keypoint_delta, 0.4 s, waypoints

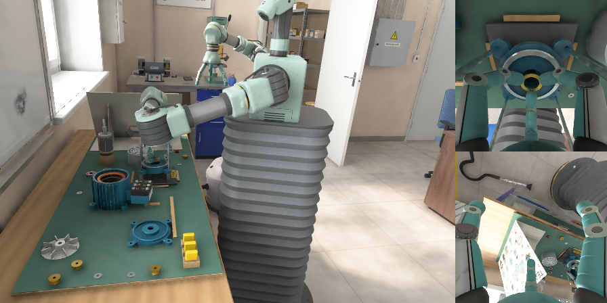R -68 260 1647, 0 100 0, 11 0 -99, 142, tips 0 -82 147, 71 41 147, -71 41 147. L -249 492 1135, 0 100 0, -67 0 75, 27, tips 0 22 132, 19 -10 133, -19 -10 132. Base. Camera 576, 2 36 93, 100 -6 0

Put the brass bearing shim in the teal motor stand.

R500500500500500500500500500 L500511499510501490490501512t500499500i499501500m501501500
